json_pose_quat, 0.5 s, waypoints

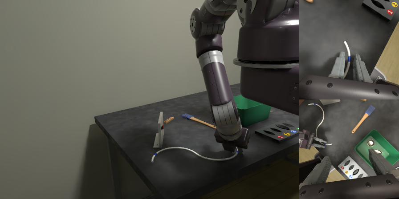R 419 -123 278, 17 33 -93, 88 -47 -1, 94. L 300 37 18, 32 -52 -79, -84 -54 1, 24. Camera -246 537 430, 90 -32 -30, -36 -93 -7
{"right": {"position": [0.419, -0.123, 0.278], "rotation": [0.102, -0.843, -0.504, -0.160], "gripper": 0.094}, "left": {"position": [0.300, 0.037, 0.018], "rotation": [0.157, 0.831, -0.454, 0.280], "gripper": 0.024}}

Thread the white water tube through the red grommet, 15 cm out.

{"left": {"position": [0.312, 0.042, 0.033], "rotation": [0.136, 0.850, -0.421, 0.286], "gripper": 0.000}}
